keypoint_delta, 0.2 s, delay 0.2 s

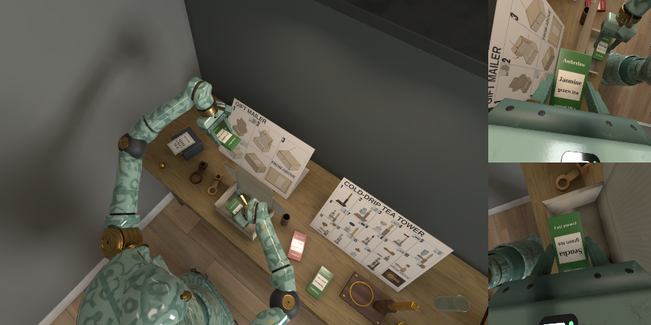R -50 1155 356, -32 90 30, 68 0 73, 57. L -104 916 574, 31 92 -24, -60 0 -80, 57. Base. Camera 1280, -3 89 45, 100 3 0

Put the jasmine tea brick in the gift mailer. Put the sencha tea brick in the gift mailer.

R490505511505500499486500490 L500500500506499507494499491 B500500500
